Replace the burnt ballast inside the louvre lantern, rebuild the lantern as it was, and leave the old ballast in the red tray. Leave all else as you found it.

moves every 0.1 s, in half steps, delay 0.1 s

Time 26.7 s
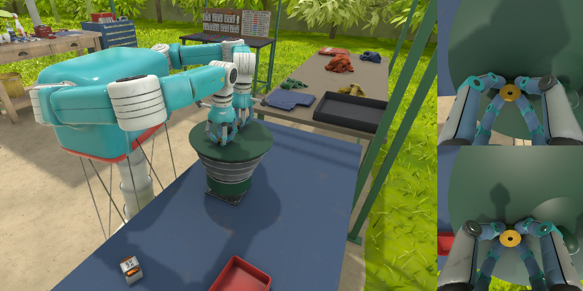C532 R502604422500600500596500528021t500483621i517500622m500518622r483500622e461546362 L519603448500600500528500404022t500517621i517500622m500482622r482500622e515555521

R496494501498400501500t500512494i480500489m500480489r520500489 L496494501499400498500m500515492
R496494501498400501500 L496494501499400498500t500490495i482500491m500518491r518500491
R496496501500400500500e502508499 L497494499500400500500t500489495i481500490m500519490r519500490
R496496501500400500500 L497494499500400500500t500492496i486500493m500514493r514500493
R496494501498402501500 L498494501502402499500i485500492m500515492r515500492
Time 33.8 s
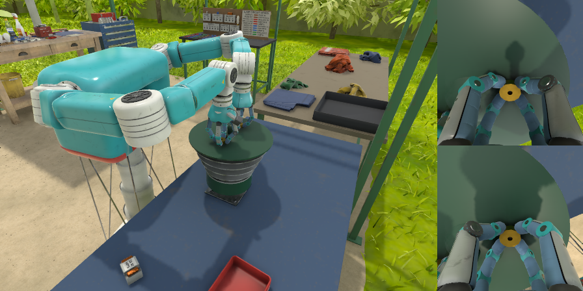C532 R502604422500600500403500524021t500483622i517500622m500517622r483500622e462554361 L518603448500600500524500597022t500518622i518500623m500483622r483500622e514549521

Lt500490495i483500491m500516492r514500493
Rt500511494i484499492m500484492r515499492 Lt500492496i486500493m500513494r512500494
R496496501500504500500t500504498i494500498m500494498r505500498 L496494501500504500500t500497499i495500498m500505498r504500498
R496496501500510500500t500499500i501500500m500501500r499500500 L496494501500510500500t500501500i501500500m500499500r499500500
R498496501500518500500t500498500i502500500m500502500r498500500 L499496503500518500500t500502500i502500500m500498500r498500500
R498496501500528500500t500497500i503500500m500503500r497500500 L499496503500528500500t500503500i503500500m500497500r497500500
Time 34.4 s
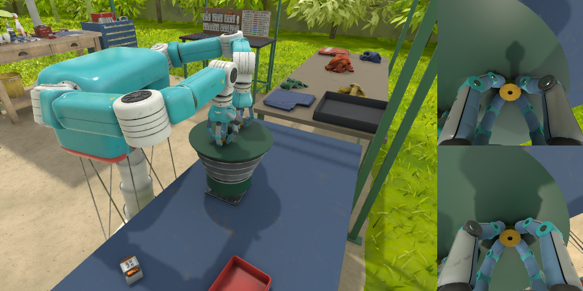C532 R502604422499600500404499527024t500481622i519500622m500518622r482500622e462554361 L518603448500600500527500596024t500519622i519500623m500482623r481500622e514549521

R498496501500558500500t500496500i504500500m500504500r496500500 L498498501500556500500t500504500i504500500m500496500r496500500
R498498501500586500500t500496500i505500500m500505500r496500500e498488501 L498498501500584500500t500503500r497500500
R498498501499596498500t500496501m500505501r496500501 L498498501500596500500t500502500i504500500m500496500r497500500
R498496501499598498500i503500501r497500501 L496498501500598500500t500502501i503500500r497500501
R498496501502600499500 L496498501500600500500t500502501
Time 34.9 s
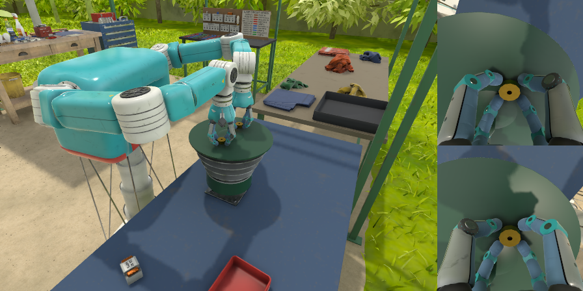C532 R502604422500600500436500577034t500476623i524500622m500524623r477500622e462552361 L519603449500600500576500565033t500523622i523500623m500477623r477500622e514550521

R498496501502600499500t500499500e498488501 L497498499498600501500i502500500m500498500r498500501
R498498501500600500500r499500500 L498498501498600501500t500501500
R499496503500600500500 L498496501500602500500t500501500
R499498503502598499500 L498496501500600500500r499500500
R498498501501598497500e496484499 L498498501500598500500
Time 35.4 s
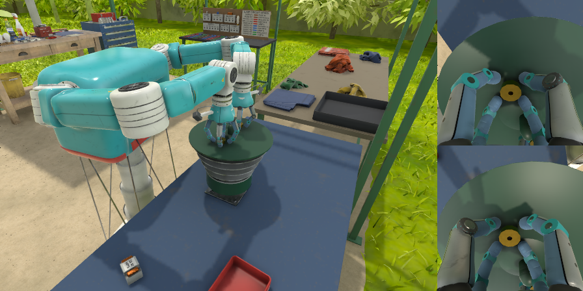C532 R502604422499600500525500597038t500474623i526500623m500525623r475500623e462550362 L519603449500600500597500475038t500525623i526500623m500474623r475500623e514553521

R497496499500600500500 L498498501500600500500
R498496501500600500500 L496496501498600501500
R498498501502600499500 L498496501498598501500
R498496501502598499500e496484501 L498498501500598500500
R498496501500598500500 L498498501500600500500
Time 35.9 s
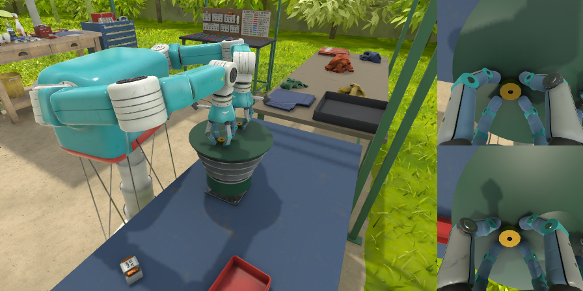C532 R502604422500600500593500537038t500474623i526500623m500525623r474500623e461547362 L518603449500600500537500407038t500526623i526500623m500474623r474500623e515555521

R498496501499598498500 L498496501498600501500
R498498501501600497500 L498496501498600501500
R498498501502594499500e497484503 L498498501500592500500
R498498501500558500500 L498498501500558500500
R498496501500520500500
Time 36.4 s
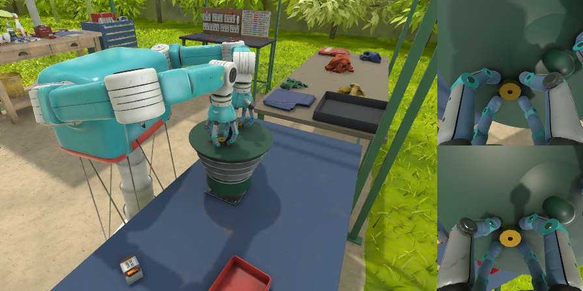C532 R502604422500600500586500449038t500474623i526500623m500525623r474500623e460542363 L518603449500600500449500414038t500526623i526500623m500474623r474500623e515557521

hold
hold
R498496501500496500500t500505500i495500500m500495500r504500500 L498498501500496500500t500496500i496500500m500504500r504500500
R498496501500494500500 L498498501500494500500t500495500i495500500r505500500
R498498501500490500500t500505500i494500500m500494500r504500500 L498496501500490500500t500495500i495500500m500504500r505500500
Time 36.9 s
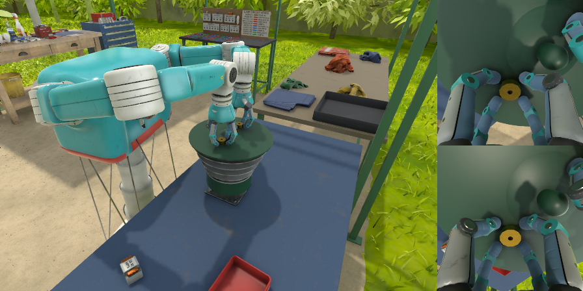C532 R502604422500600500581500442036t500475623i525500623m500525623r475500623e460542363 L518603449500600500442500419037t500525623i525500623m500475623r475500623e515557521

R498498501500488500500t500505500i495500500m500495500r505500500 L498496501499488498500t500495500i495500500m500504500r505500500
R498498501500486500500t500502500i498500500m500499500r502500500 L498496501499486498500i496500500m500504500r504500500
R498498501500478500500t500505498i492500497m500492497r507500498 L498498501500478500500t500498499i498500499m500502499r502500499
R498498501498448501500t500501500i499500500m500498500r502500500 L498498501500448500500t500494497i491500496m500509496r509500496
R498496501498418501500t500501500i497500499m500497499r501500500 L498498501502418499500t500489494i485500492m500515493r515500492
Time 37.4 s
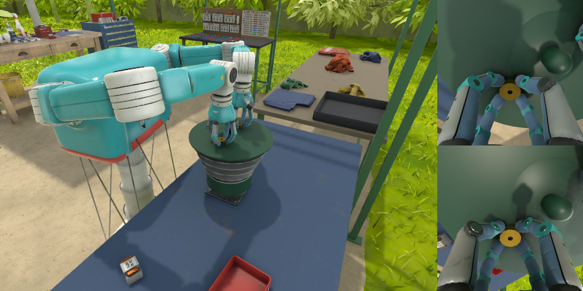C532 R502604422500600500589500454024t500482623i518500623m500519623r481500623e460543363 L518603448500600500454500411025t500519623i519500623m500480623r481500623e515557521

R498496501500404500500t500506497i490500495m500490495r508500496 L498496501502404499500i485500492m500514493r515500492
R498498501500402500500t500509495i487500493m500486493r512500494e501510496 L498496501500402500500t500490495e499486503
R498496501500400500500t500507497i489500495m500489495r509500496 L499494503500400500500t500490495i485500493m500514493r515500493
R498496501500400500500t500508497i488500495m500488495r511500496 L499494503499400498500
R498496501500402500500t500510495i485500492m500484492r514500493 L498496501501400497500t500488494i484500492m500515492r517500491
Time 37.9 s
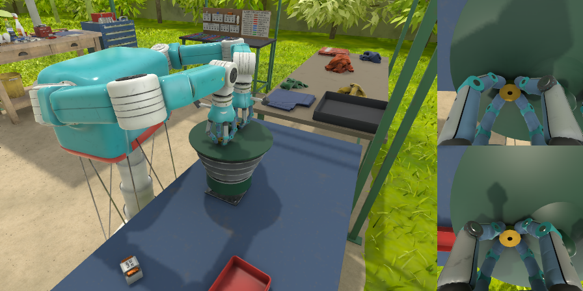C532 R502604422499600500593500538021t500483622i517500622m500518623r482500622e461546362 L518603448499600500537500407021t500517622i517500622m500483621r483500622e514554521

R498496501497400499500t500511495i484500492 L498496501502400499500t500487493i482500490m500517490r519500489
R498496501497400499500t500510495i486500493m500486493r513500494e503508501 L498494501500400500500t500486492i480500488m500519489r521500488
R498496501500400500500t500509496i487500494m500487494r512500495 L498494501500402500500i480500489
R498496501500402500500r511500495 L498494501500402500500t500486493
R498496501498400501500t500508496i488500494m500488494 L498494501500400500500
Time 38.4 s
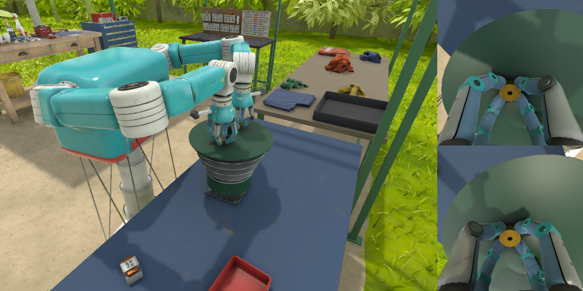C532 R502604422500600500525500597021t500483623i517500622m500517623r482500622e461550361 L519603448500600500597500475020t500517622i517500622m500483621r483500622e514552521

R498496501498400501500i488500495e503506503 L498494501500398500500
R498496501500400500500m500488495r510500495 L498494501502398499500
R498496501500400500500i489500495m500489495 L498494501502402499500
R496496501498400501500 L498494501500402500500
R496496501498402501500 L496494501499400498500
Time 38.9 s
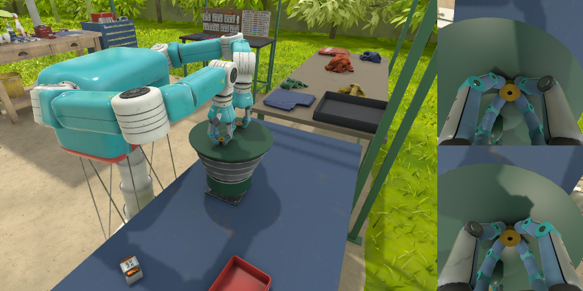C532 R502604422499600500436499577021t500483623i517500623m500518623r482500622e462553361 L519603448500600500577500564020t500517622i517500622m500483621r483500622e514550521

R496496501500408500500e500500500 L496494501501406497500
R496496501500440500500 L498494501500442500500
L498494501500480500500
Rt500509496i487500494m500487494r512500495 L498496501500496500500
Rt500510495i485500493m500485493r514500494
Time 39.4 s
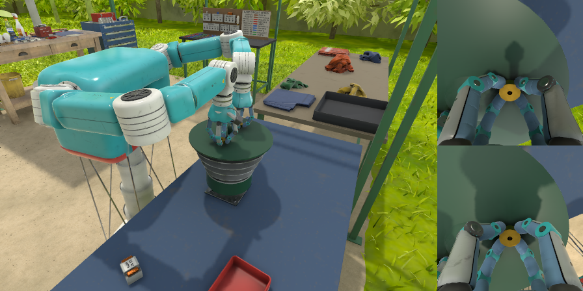C532 R502604422499600500403499524021t500483623i517500623m500517623r482500622e462554361 L519603449500600500524500597020t500517622i517500622m500483621r483500622e513548521

Rt500506497i491500496m500491496r508500496 Lt500489494i484500492m500515492r515500492
R498496501500504500500t500502499i497500499m500497499r503500499 L498494501500506500500t500496499i494500498m500505498r505500498
R498496501500510500500t500499500i501500500m500501500r499500500 L498494501500510500500t500501500i501500500m500499500r499500500
R498496501500518500500t500498500i502500500m500502500r498500500 L498496501500516500500t500502500i502500500m500498500r498500500
R498498501499528498500t500497500i503500500m500503500r497500500 L498496501500528500500t500503500i503500500m500497500r497500500
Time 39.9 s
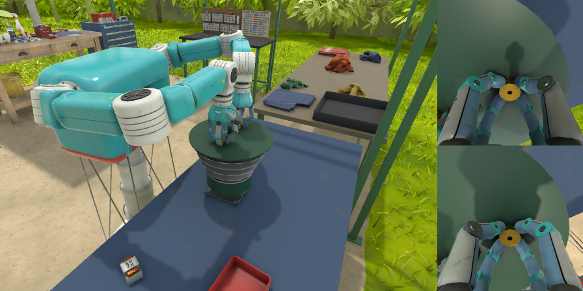C532 R502604422499600500404499528023t500481623i518500623m500518623r481500623e462553361 L519603448500600500527500596023t500518623i518500623m500482622r482500622e513548521

R498498501499556498500t500496500i504500500m500504500r496500500 L496498501500558500500t500504500i503500500m500496500r496500500
R498496501502584499500t500495500i506500500m500506500r495500500 L496498501500586500500t500505500i505500500m500495501r495500501
R498496501502596499500t500496500 L498498501500596500500t500504500r495500501
R498498501500598500500r497500500e498488501 L497498499498598501500t500503501m500497501
R499498503500600500500i502500500m500502500 L498498501498600501500i502500501
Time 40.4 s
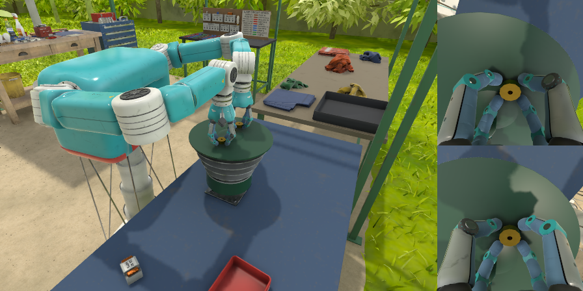C532 R502604422500600500436500577035t500476623i524500623m500524623r476500622e462553361 L518603448500600500577500564034t500524623i524500622m500476622r477500623e514550521

R499496503500600500500t500499500 L499496503500600500500t500501500r498500500
R498496501502600499500 L498496501500600500500m500499500
R498498501501600497500e498488501 L497498499500600500500
R498498501500600500500 L498498501500598500500
R498496501500600500500 L498496501500600500500
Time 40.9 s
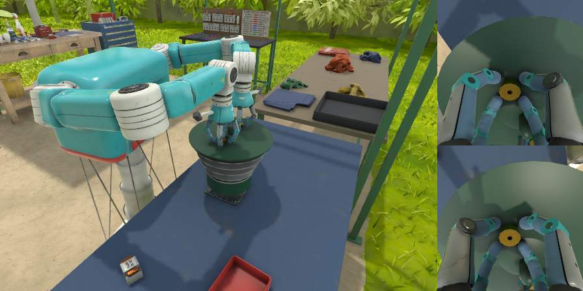C532 R502604422500600500524500597038t500474623i526500623m500526623r475500623e462550362 L519603448500600500597500476038t500526623i526500623m500475623r474500623e514552521

R498498501500598500500e496486499 L498498501500600500500
R498498501502598499500 L498498501498600501500
R498496501501600497500 L496498501498600501500
R498496501500600500500 L498496501500598500500
R498496501500600500500e497482503 L498496501500600500500
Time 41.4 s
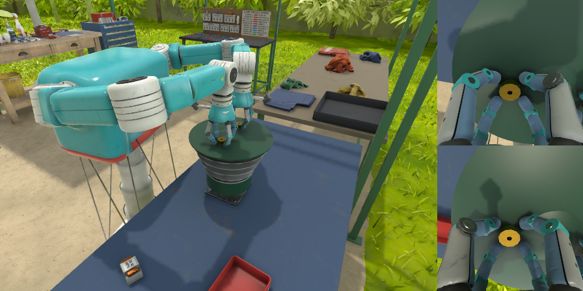C532 R502604422500600500593500538038t500474623i526500623m500526623r475500623e461547362 L518603448500600500537500407038t500526623i526500623m500474623r474500623e515555521

R498498501502600499500 L498498501500600500500
R498498501502600499500 L498498501498600501500
R498496501500592500500 L498496501498592501500
R498496501500558500500e497486503 L498496501500558500500
hold
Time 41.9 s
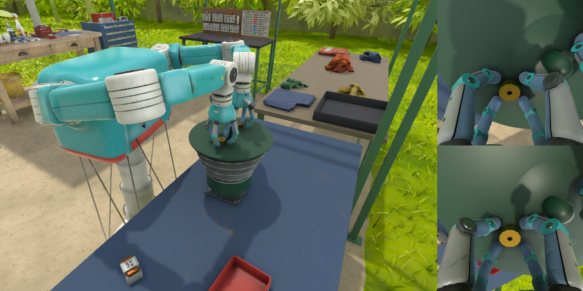C532 R502604422500600500586500448038t500474623i526500623m500526623r475500623e460543363 L518602448500600500448500414038t500526623i526500623m500474623r474500623e515556521

L498498501
L498498501500500500500
hold
Rt500504500i496500500m500496500r503500500 Lt500496500i495500499m500503500r504500500
R498498501499498498500i495500500m500495500 L498496501500496500500m500504500
R497498499499494498500t500504500i495500500r504500500 L498496501500494500500t500495500i495500500m500504500r504500500
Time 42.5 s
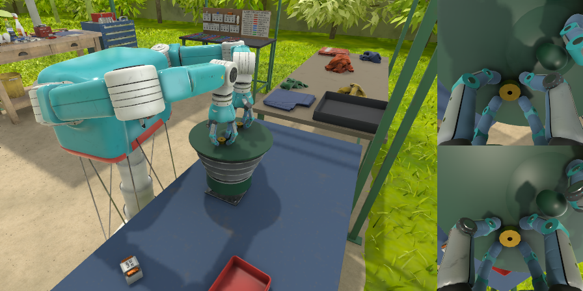C532 R502604422500600500581500441037t500475623i525500623m500525623r475500623e460542363 L518603448500600500441500419036t500525623i525500623m500475623r475500623e515557520

R497496499500490500500t500504500i495500500m500495500r504500500 L498498501500492500500t500495500i496500500m500504500r505500500
R498496501500490500500t500504500i496500500m500496500 L498498501500488500500i496500500m500504500
R498498501500486500500r504500500 L498498501500486500500t500499499i497500499m500502499r503500499
R498498501498478501500t500503499i494500498m500494498r505500499 L498496501499478498500t500494497i490500496m500509496r509500496
R498498501498448501500t500508496i487500494m500487494r511500495 L498496501499448498500t500490495i484500492m500515493r514500493
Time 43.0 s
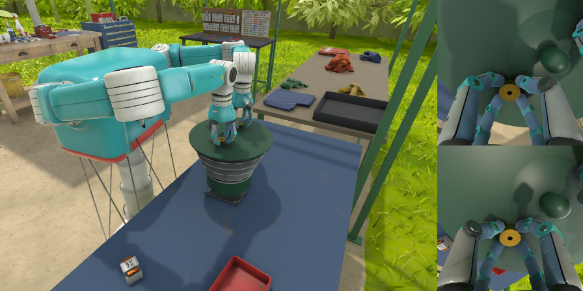C532 R502604422500600500586500449025t500481623i519500623m500519623r480500623e460542363 L518603448499600500449500414026t500519623i520500623m500480623r480500623e515557520

R498498501500418500500t500511494i483500491m500483491r515500492 L498496501500418500500t500489495i484500492m500515493r515500493
R496496501500404500500t500510495m500485492 L498496501500404500500
R496496501498400501500 L498496501502400499500t500491496
R498496501498400501500i484500492m500484492r514500493e502508499 L498494501502400499500
R498496501500400500500i486500493m500486493r513500494 L496496501500400500500
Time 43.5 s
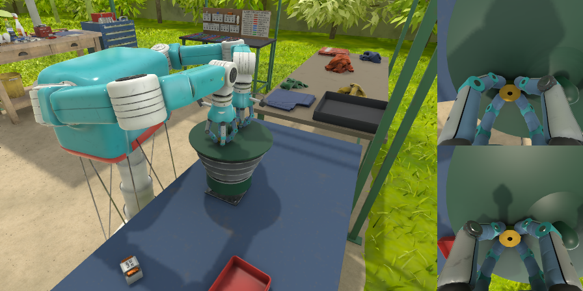C532 R502604422500600500598500519021t500483622i517500622m500517622r482500622e461546362 L519603448500600500519500402021t500517622i517500622m500482622r483500622e515555521

R498496501500402500500 L496496501499402498500
R498496501498400501500 L498496501502400499500
R498496501498400501500 L498496501500400500500
R498496501500402500500e503506501 L496496501500400500500
R498496501500400500500 L496496501502400499500
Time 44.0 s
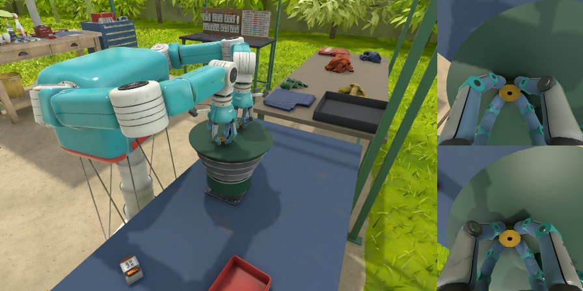C532 R502604422500600500542500591021t500483622i517500622m500517622r482500622e461550362 L519603448500600500591500458021t500517622i517500622m500482622r483500622e514553521

R498496501498400501500 L498496501502400499500
R498496501498400501500 L498496501500402500500t500490495i484500492m500514493r514500493
R498496501500400500500 L498496501500400500500t500491496i485500493m500513494
R498496501500400500500 L497496499500400500500
R498496501498400501500e500502500 L497494499500400500500
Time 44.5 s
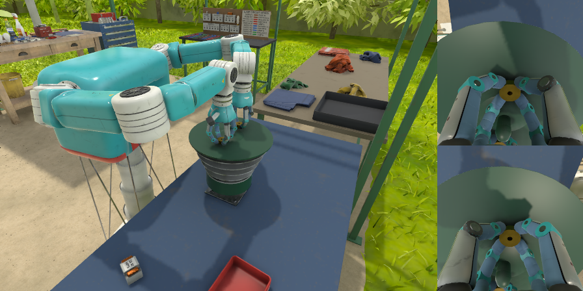C532 R502604422499600500452499588021t500483622i517500622m500517622r483500622e462553361 L519603449500600500588500548021t500517622i517500622m500482622r483500622e514551521

R498496501498402501500 L498494501502400499500t500490495i484501491m500514493
R498496501500408500500 L497496499502406499500t500488494i482501490m500516492r516501492e496482499
R498496501500442500500 L497496499499444498500r516501491
L498494501499480498500t500488493i481501489m500517491r517501490
L498496501500496500500t500486493i479501488m500519490r520501489
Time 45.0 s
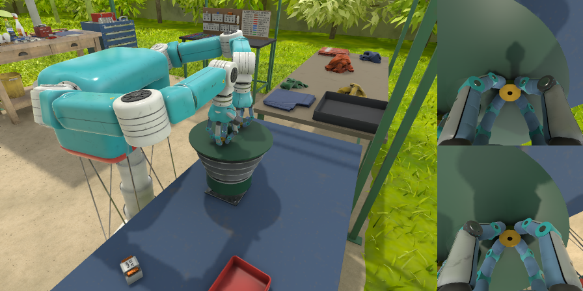C532 R502604422499600500403499526021t500483622i517500622m500517622r483500622e462554361 L518603449500600500526500597021t500517622i517500622m500483622r483500622e513548521

Lr519501489
Rt500507497i489500495m500489495r510500495 Lt500490495i484501492m500515493r515501493
R498496501500504500500t500502499i496500499m500496499r503500499 L498496501500506500500t500496499i494500498m500505498r505500498
R498496501500510500500t500499500i501500500m500501500r499500500 L498496501500510500500t500501500i501500500m500499500r499500500
R498496501499516498500t500498500i502500500m500502500r498500500 L498496501500516500500t500502500i502500500m500498500r498500500
